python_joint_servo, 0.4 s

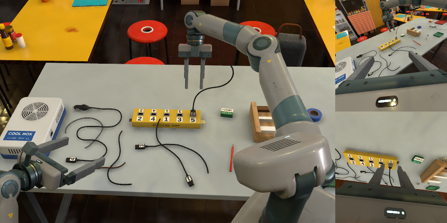R joints 107 49 -122 45 -49 103 48, 629 -528 928, -26 37 -89, -81 -58 0, 48. L joints 59 30 -26 107 -82 81 -21, 602 50 1076, 9 -89 -44, -99 -10 -1, 128. Torso joints 594. Camera -11 384 1836, 47 -55 -69, -77 -63 -3
right.servo_j([1.868, 0.858, -2.131, 0.788, -0.850, 1.798, 0.833])
right.gripper.move(0.048)
left.servo_j([1.038, 0.525, -0.453, 1.874, -1.425, 1.409, -0.365])
left.gripper.move(0.128)
torso.move(0.594)

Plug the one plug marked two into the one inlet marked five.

left.servo_j([1.027, 0.481, -0.551, 1.905, -1.387, 1.210, -0.483])
